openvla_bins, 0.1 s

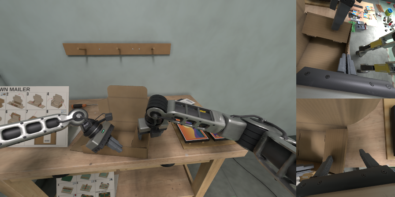R 8 169 472, -9 68 72, 97 -10 22, 83. L -123 214 438, 66 69 30, -9 46 -88, 3. Base. Camera 1330, 0 -88 -47

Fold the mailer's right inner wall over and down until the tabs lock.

126 129 128 124 140 133 175 128 128 128 128 128 128 0 128 128 128
